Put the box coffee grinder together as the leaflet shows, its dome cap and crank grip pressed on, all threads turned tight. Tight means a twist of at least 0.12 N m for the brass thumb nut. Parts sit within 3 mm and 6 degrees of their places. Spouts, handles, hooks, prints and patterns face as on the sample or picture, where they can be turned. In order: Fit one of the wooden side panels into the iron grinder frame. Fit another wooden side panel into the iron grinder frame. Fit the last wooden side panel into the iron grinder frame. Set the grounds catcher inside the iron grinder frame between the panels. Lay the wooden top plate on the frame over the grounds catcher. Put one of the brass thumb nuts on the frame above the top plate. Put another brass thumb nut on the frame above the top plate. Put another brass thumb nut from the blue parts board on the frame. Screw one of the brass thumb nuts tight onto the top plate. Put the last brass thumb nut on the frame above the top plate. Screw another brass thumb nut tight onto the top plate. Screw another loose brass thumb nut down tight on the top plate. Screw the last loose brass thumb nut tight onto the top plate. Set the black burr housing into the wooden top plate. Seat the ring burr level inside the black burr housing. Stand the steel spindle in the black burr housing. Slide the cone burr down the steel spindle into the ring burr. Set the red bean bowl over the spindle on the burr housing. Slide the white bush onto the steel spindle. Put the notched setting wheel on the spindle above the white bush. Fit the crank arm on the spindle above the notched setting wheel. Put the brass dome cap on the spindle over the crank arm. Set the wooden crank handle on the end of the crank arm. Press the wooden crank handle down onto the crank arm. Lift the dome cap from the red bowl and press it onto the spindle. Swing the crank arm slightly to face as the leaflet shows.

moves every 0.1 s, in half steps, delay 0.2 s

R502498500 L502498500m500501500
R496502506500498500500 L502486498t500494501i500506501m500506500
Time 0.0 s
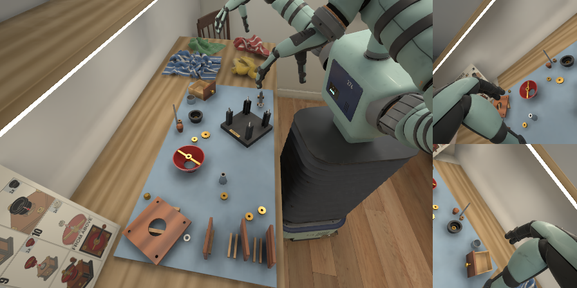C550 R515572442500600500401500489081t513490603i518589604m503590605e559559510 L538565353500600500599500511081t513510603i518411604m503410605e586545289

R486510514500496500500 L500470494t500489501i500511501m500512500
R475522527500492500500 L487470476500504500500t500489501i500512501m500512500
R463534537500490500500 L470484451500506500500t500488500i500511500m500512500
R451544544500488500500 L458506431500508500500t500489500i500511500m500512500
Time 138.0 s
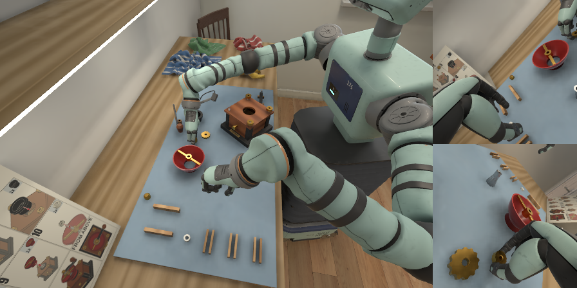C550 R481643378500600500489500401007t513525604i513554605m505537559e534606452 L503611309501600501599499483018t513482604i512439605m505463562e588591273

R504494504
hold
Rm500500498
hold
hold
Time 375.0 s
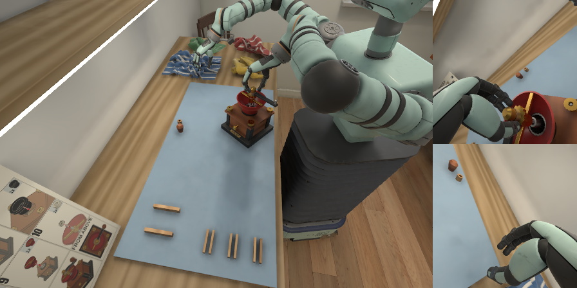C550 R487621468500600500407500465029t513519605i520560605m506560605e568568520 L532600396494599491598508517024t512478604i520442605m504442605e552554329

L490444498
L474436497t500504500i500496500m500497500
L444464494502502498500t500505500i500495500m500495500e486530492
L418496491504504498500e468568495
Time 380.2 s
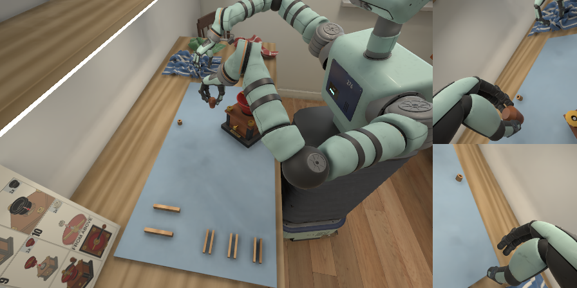C550 R487621468500600500407500465029t513519605i520560605m506560605e568569521 L500604387496600503586505449020t513477604i520445605m505445605e550591313

L566464490500534500500
L566466490500534500500
L568468492500536502500
L566468492500536502500e511502482
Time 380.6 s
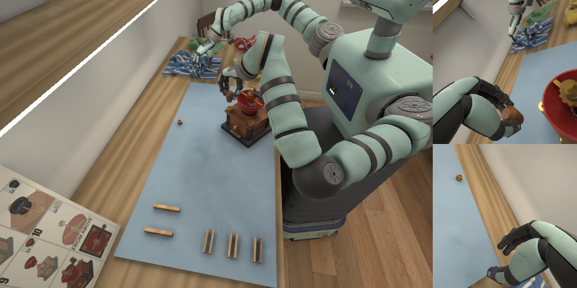C550 R487621468500600500407500465029t513519605i520560605m506560605e568569521 L514597385495600503569506428019t513477604i520445605m505445605e553589306

L566470490500536500500t500486496e510504486
L566472490500536500500
L566474490500536502500
L566478490500536502500
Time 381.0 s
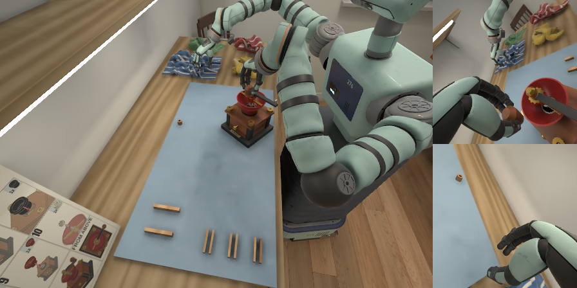C550 R487621468500600500407500465029t513519605i520560605m506560605e568568521 L526591384494600504551507414019t513477604i520445605m505445605e556588301

L566484492500536502500
L560494492500534502500
L552506492500528502500
L538516495500520500500e502526498
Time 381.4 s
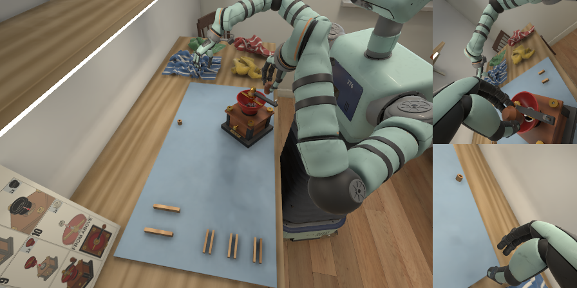C550 R487621468500600500407500465029t513519605i520560605m506560605e568568521 L541587381492600506523508403019t512477604i520445605m505445605e558587298

L522522497500512498500e500530502
L510514498
L504502498
L502498500
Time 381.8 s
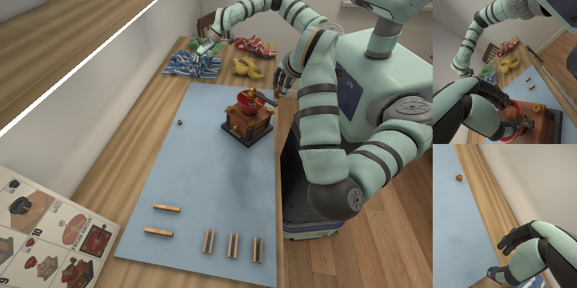C550 R487621468500600500407500465029t513519605i520560605m506560605e568569521 L548591381493599507510508401019t512477604i520445605m505445605e559592297

L502498500
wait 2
Le508484490
Le523452471
Le535430463
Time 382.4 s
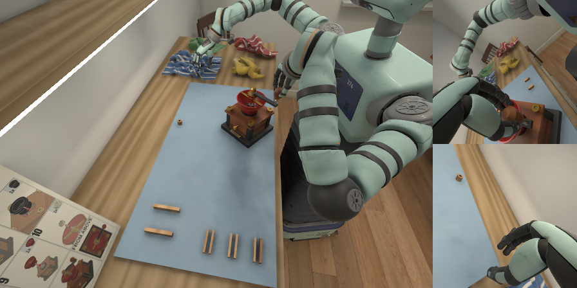C550 R487621468500600500406500465029t513519605i520560605m506560605e568569521 L548591381493600507510508401019t512477604i520445605m505445605e559592297

Le539424467
Le539426475
L502498500500500500500e537428483
Re494500496 Le538430489
